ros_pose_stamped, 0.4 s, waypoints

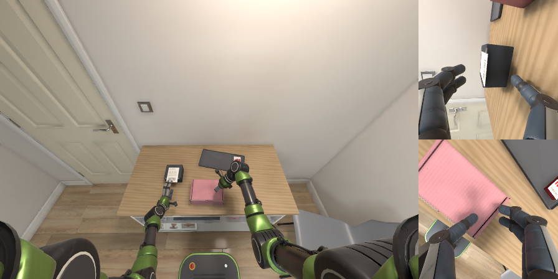R 526 -77 141, 28 15 -95, 69 -72 9, 36, tips 0 -27 145, 12 26 147, -12 26 147. L 542 255 77, 97 -14 -17, -18 0 -98, 80, tips 0 49 145, 12 -48 147, -12 -47 147. Base. Camera 113 0 1032, 67 -1 -75, -1 -100 0
right_pose: {position: {x: 0.5257, y: -0.0769, z: 0.1410}, orientation: {x: -0.913, y: -0.375, z: -0.159, w: 0.017}}
right_gripper: {position: 0.0359}
right_thumb: {thumb_x: 0.0000, thumb_y: -0.0269, thumb_z: 0.1451}
right_index: {index_x: 0.0115, index_y: 0.0262, index_z: 0.1468}
right_middle: {middle_x: -0.0115, middle_y: 0.0260, middle_z: 0.1468}
left_pose: {position: {x: 0.5417, y: 0.2545, z: 0.0770}, orientation: {x: -0.509, y: 0.573, z: -0.491, w: 0.414}}
left_gripper: {position: 0.0797}
left_thumb: {thumb_x: 0.0000, thumb_y: 0.0492, thumb_z: 0.1453}
left_index: {index_x: 0.0115, index_y: -0.0478, index_z: 0.1469}
left_middle: {middle_x: -0.0115, middle_y: -0.0474, middle_z: 0.1466}
base: {forward: 0.0000, left: 0.0000, turn_left: 0.000}

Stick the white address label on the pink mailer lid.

right_pose: {position: {x: 0.5665, y: -0.0769, z: 0.1523}, orientation: {x: -0.986, y: -0.134, z: -0.095, w: -0.015}}
right_gripper: {position: 0.0361}
right_thumb: {thumb_x: 0.0000, thumb_y: -0.0270, thumb_z: 0.1451}
right_index: {index_x: 0.0115, index_y: 0.0257, index_z: 0.1468}
right_middle: {middle_x: -0.0115, middle_y: 0.0261, middle_z: 0.1468}
left_pose: {position: {x: 0.5414, y: 0.2543, z: 0.0770}, orientation: {x: -0.508, y: 0.574, z: -0.490, w: 0.415}}
left_gripper: {position: 0.0804}
left_thumb: {thumb_x: 0.0000, thumb_y: 0.0493, thumb_z: 0.1452}
left_index: {index_x: 0.0115, index_y: -0.0481, index_z: 0.1469}
base: {forward: 0.0000, left: -0.0001, turn_left: 0.000}
